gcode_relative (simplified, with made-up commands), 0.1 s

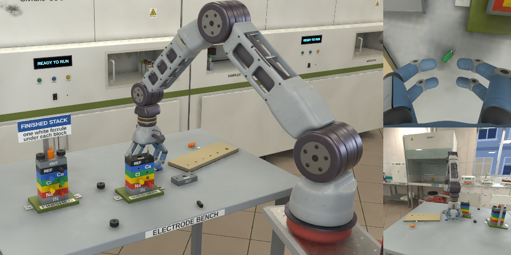R 633 -510 24, 0 0 -100, 91 42 0, 31, tips 19 -24 130, 18 23 131, -18 24 131, -18 -23 131. Base. Camera 900 1036 699, -24 -91 -32, -97 25 3

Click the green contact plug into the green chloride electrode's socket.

G91 G1 X-0.5 Y0.0 Z-3.6 A0.0 B0.0 C0.0 S29.5
M100 (thumb) 0.4 2.5 -0.2
M100 (index) 0.0 -1.6 0.0
M100 (middle) 0.0 -1.6 0.0
M100 (ring) 0.0 2.0 0.0
